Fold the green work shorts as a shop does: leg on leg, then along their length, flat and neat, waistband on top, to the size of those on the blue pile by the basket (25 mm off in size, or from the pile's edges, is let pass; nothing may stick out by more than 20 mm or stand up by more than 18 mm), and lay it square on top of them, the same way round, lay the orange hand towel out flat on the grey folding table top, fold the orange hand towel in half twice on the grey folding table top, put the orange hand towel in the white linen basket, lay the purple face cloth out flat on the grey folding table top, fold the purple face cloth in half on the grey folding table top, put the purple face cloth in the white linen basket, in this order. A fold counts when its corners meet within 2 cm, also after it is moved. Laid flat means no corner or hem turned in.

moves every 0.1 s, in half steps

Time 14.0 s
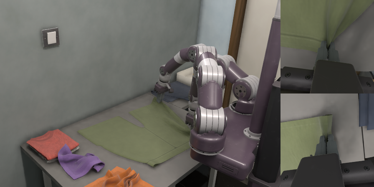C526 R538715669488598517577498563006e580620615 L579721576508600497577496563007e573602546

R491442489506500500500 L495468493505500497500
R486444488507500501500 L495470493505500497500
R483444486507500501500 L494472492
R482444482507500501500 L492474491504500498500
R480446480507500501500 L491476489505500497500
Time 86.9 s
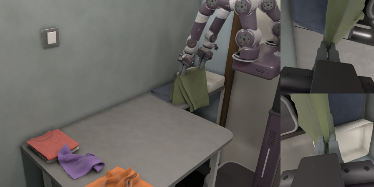C526 R606677719484597519434475571012e650561701 L573678686484597519566525429008e606559655

R478514529502500504500 L478512529502500504500
R476514527505500504500 L478514529503500505500
R478516526 L478514526505500504500
R482514521503500503500 L482512521
R488510516503500503500 L486508517503500503500
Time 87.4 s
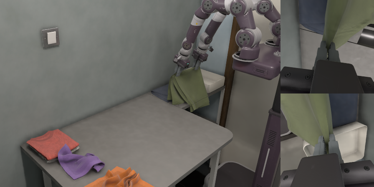C526 R600681726482596521434472570012e647567704 L566683693482596521565528430008e602565660

R492506512503500503500 L492506512
L498502506
R502498501
hold
L503496500502500501500
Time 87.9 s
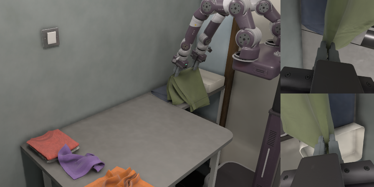C526 R599682728481596522435471570012e646569705 L565684695481596521565529430008e601567660

hold
hold
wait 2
R504498501 L504498501
hold
R506498500
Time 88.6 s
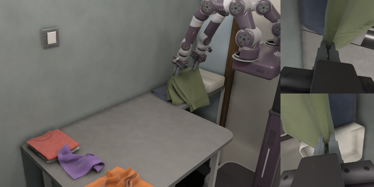C526 R599682728481596522435471570012e646569705 L565684695481596522565529430008e602567660

hold
R503498500
hold
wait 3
R499498504 L499498504
R494500510502500501500 L494498510502500501500
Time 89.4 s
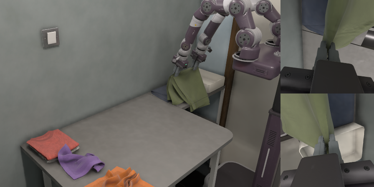C526 R598682729481596522435471570012e646569705 L565684696481596522565529430008e601567661

R488502516503500503500 L488500516503500503500
R485504521505500504500 L485504521505498504500
R481504526 L482506524
R478506526505500504500 L479504527505500504500
R478510526503500505500 L479508527505500504500
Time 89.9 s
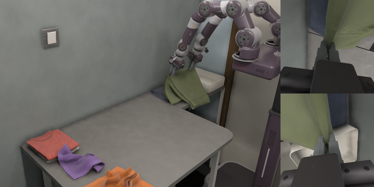C526 R593685735479594525435467569012e645573708 L559686702478594525565533431008e599571663

R479510524503500505500 L478508526505500504500
R480510523505500504500 L479510524505500504500
R482512524505500504500 L482512521505500504500
R483516523 L485514521505500504500
R485518521503500503500 L483516523505500504500
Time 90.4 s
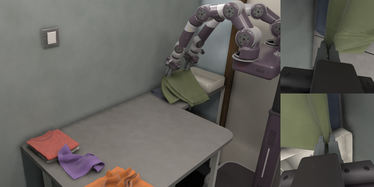C526 R587689741476593527436464568011e643580711 L554690708476593528564537432008e597578665

R484522518505500504500 L485520521
R484524518505500504500 L484522518503500503500
R484526518505500504500 L484524518505500504500
R484526518 L484524518505500504500
R486526517503500503500 L486526517505500504500
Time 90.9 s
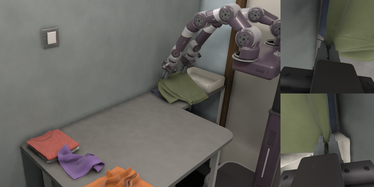C526 R582696746474592530437460567011e641590713 L549697713474592530563540433008e595587668

R486526517503500503500 L486526517505500504500
R487526518503500505500 L487526518
R487526518503500505500 L487526518505500504500
R486526517505500504500 L487524518
R486526517 L486524517503500505500
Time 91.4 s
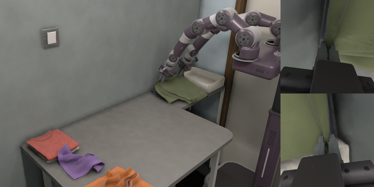C526 R578704751471590533438456566011e640601714 L544705718472590533562543434008e593598669

R486526517503500503500 L486526517
R488526516505500504500 L486526517505500504500
R488524516 L488522516
R490522512502500504500 L491520513503500503500
R492516509 L494516510503500503500
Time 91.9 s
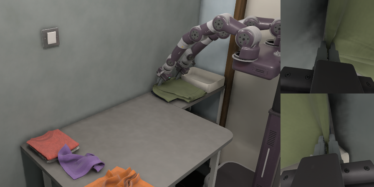C526 R574711755470589535439454565011e640613715 L541713722470589535560546435008e592607671

R496510507503500503500 L496510507
R500504503 Le495506506
L500498500
hold
hold
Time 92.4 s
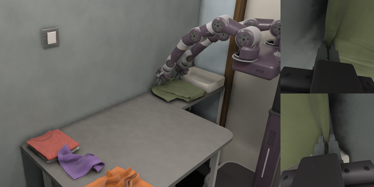C526 R573712756469588536440453564011e641616715 L540714723469588535560547435008e591609671

R503498503500498500500 L504498501502498501500
R502498507
R502498510500498500500 L505496504
R501496511501498498500 L505496507501498498500
R500498513501496498500 L508498507501496498500
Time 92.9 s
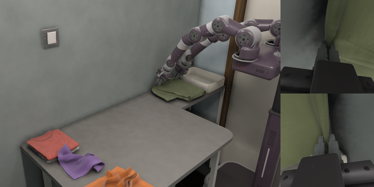C526 R573713758469588535438453563011e641618716 L540714724469588535562547437008e591609672

R500498513 L506496508501496498500
R501496511502498501500 L506496505
R502496507503498500500 L506496502
L504498501
hold
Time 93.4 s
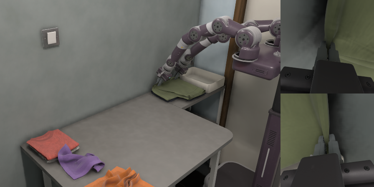C526 R572713760469588536437453561011e642620717 L541714725469588535563547438008e591609674

hold
hold
R504500501 L504500501
R509504502 L506502502
R509504502 L506504502
R509504502 L506502502
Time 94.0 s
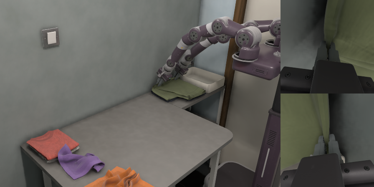C526 R573714761469588536437453561011e642621717 L541715726469588535563547438008e591609674

L506502500
hold
hold
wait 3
R504492498500500500517 L504492498500498500518
R507486495 L505488497
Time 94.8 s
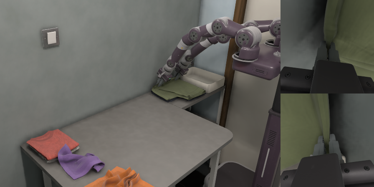C526 R573714761469588535436453561026e642621718 L542715726469588535563547438008e591609675

R509478492 L508480494
R513472490 L511472491
R515464486 L512464486
R517462483 L514462483
R520464480 L517462480
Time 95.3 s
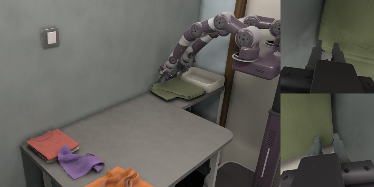C526 R576707758469588536437453561028e641608717 L544708724469588535563547439026e593602673

R521468479498500499500 L518466479
R522470477 L520470477
R524472476 L521474476
R524476476 L521478476
R522482477 L521482476
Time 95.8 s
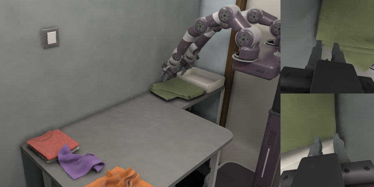C526 R581699753469588535437453561028e642597715 L549700718469588535563547439026e598594668

R520488480 L517486480
R516490485 L513490485
L508494491
hold
L504500498
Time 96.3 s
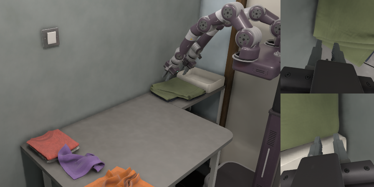C526 R583697750469588535436453561028e644594713 L551698715469588535564547439026e600592665

R504498498
L503498500
hold
R503498500
R502498501500500500495 L501498498500500500496
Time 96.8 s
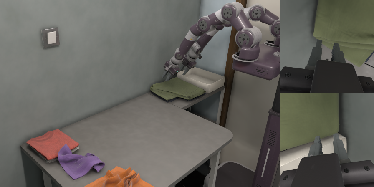C526 R583697749469588535436453561028e644593713 L551698715469588535563547438026e600592665

R498500506 L496498505
R491500511499502502491 L488500511498502499491
R484504515 L481504516
R479508519500502500492 L475508520497502497493
R476512522 L472512523e460506537
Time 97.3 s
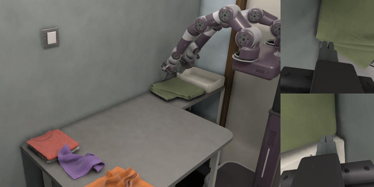C526 R580699753470589535437454562003e642597715 L547700718471589534563545437002e596593669

R473514525500500503495 L471514525497502500495
R475518523500500503500 L472518523
R477522520 L473520522
R483524517 L476522519
R485526514 L481522516
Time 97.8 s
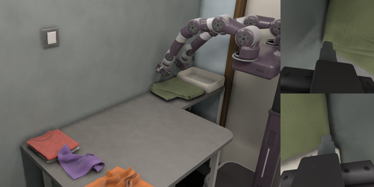C526 R573705758470589535437454563000e640609717 L539706724471590533563543436000e588600675

R489522509 L485518511
R495516506 L491514508
R497508503 Le507528492
R500500500
R504496498502500501500
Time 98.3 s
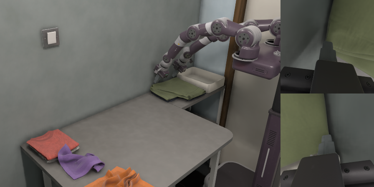C526 R571709760469589535438454563000e641618717 L536709726471590533563544436000e589606674

hold
hold
hold
R503496500
Re497498503 Le499504502
R504496498
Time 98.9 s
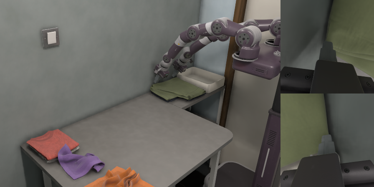C526 R571709760469588535438453563000e641617717 L536709726471590533563544436000e589606674

Re496494502 Le499504502
Re495494503 L500494500e497502500
Re495496503 Le497502500
R504494498
Re499500502 Le500506500
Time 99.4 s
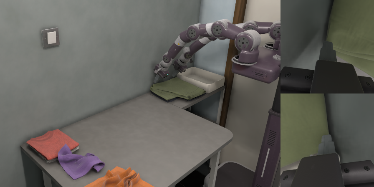C526 R571708760469588535438453563000e640615718 L536709726471590533563544436000e588606675

hold
L504498498
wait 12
R504498498
R504502498 L503502497
R504506498 L503508497
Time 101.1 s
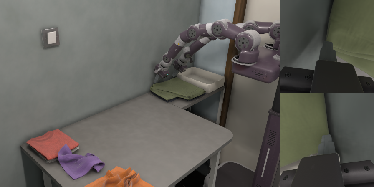C526 R571709760469588535438453563000e640615718 L536710726471590533563544436000e589606674

R503508500 L503510500
R503508500 L503508500
R504510498 L504508498
R504508498 L503508497
R501506498 L503508497
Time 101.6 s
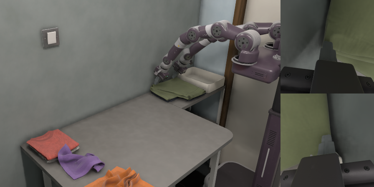C526 R571712760469588535438453563000e640619718 L537713726471590533563544436000e589610674

R504508498 L501508498
R504508498 L503506500
R503508500 L503506500
R503508500 L504508498
R503506500 L503508497
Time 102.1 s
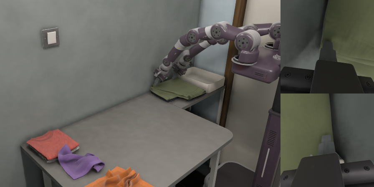C526 R571714760469588535438453563000e641623717 L537715726471590533563544436000e589612674

R504508498 L501506498
R503506497 L501508498
R504508498 L504510498
R503506500 L504508498
R504508498 L503506497
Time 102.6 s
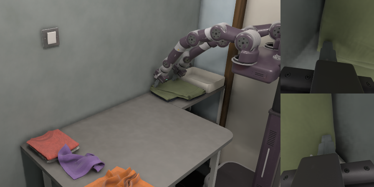C526 R571717760469588535438453563000e642628717 L537718726471590533563544436000e589615674

R504508498 L503508497
R505510497 L503508497
R505508497 L503506500
hold
hold
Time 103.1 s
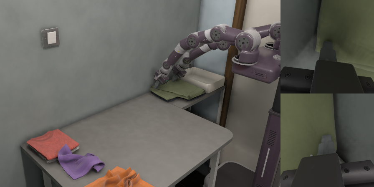C526 R570718760469588536438453562000e644632716 L537720726471590533563544436000e589618674

R504498498
R506498500
hold
hold
hold
hold
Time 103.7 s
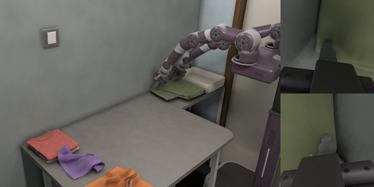C526 R570718760469588535438453563000e643632716 L537720726471590533563544436000e589618674

R507500498
L501500498
R507502498
hold
R506502500 L502500501
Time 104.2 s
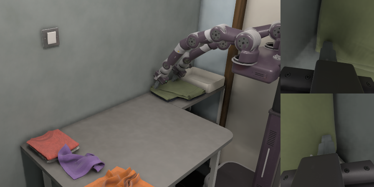C526 R570718760469588535438453563000e643632716 L537720726471590533563544436000e589618674

hold
R507502498 L503500500
R508502497 L505500497
R511504496 L507502495
R512504495 L508502494
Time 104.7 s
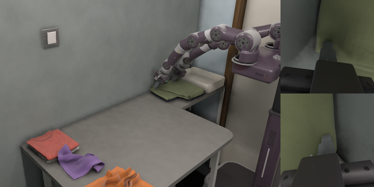C526 R570718760469588535438453563000e643631716 L537721726471590533563544436000e589618674

R512504495 L508502494
R512504495 L509504492
R514506493 L509504492
R514506493 L511504491
R514506493 L512506492
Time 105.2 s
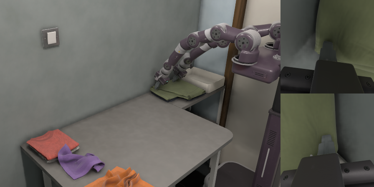C526 R571719759468588536438452562000e642628716 L538721725470589534563545436000e589617674

R514508493 L512508492
R515508492 L513508490
R517508493 L515508489
R515508495 L512508489
L511510491
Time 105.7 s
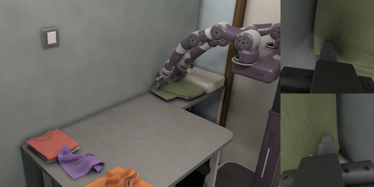C526 R572719759468588536438452562000e642626717 L539721724470589534562545436000e590616673

hold
hold
R512496495 L511496491
R514482493 L512480489497500495500
R512466492498500496500 L512460489
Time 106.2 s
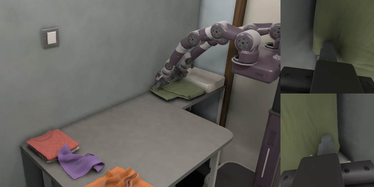C526 R573718758469588536438453562000e641622717 L540719723471590533563544436000e590614673

R513450490497500497500 L513446490497500497500
R521446481495502496500 L524446484495500496500
R531448474494502495500 L537450476492500493500
R541454462491500492500 L552458468491500492500
R552458452488500490500 L564466463489500491500
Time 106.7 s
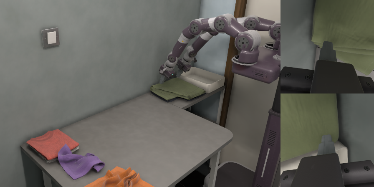C526 R579705753472591532436458565000e639602716 L547707718475592529565538434000e591596673

R557468446489500488500 L569476459488500490500
R558480445489500488500 L571484458486500488500
R554492446486500488500 L569492459486502488500
R552496449486500488500 L565496461488502490500
R547498451488500490500 L561500466488500490500
